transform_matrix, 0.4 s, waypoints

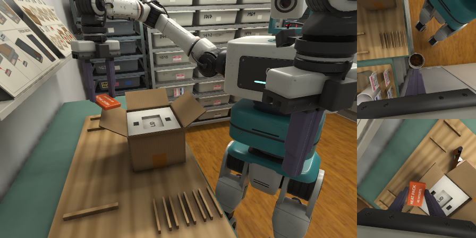R 393 -446 264, 9 0 -100, -99 9 -9, 55. L 408 111 254, 0 0 -100, -81 58 0, 0. Base. Camera 737 132 488, -70 -55 -45, -61 79 -3
right matrix: -0.093 -0.992 0.088 0.393 -0.996 0.094 -0.002 -0.446 -0.006 -0.088 -0.996 0.264; gripper: 0.055
left matrix: -0.582 -0.813 -0.002 0.408 -0.813 0.582 -0.004 0.111 0.005 0.000 -1.000 0.254; gripper: 0.000
base: 0.000 0.000 0.000

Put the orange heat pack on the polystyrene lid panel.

right matrix: -0.498 -0.864 0.075 0.291 -0.860 0.503 0.083 -0.391 -0.109 -0.023 -0.994 0.247; gripper: 0.046
left matrix: -0.582 -0.813 -0.001 0.407 -0.813 0.582 -0.003 0.111 0.003 -0.001 -1.000 0.254
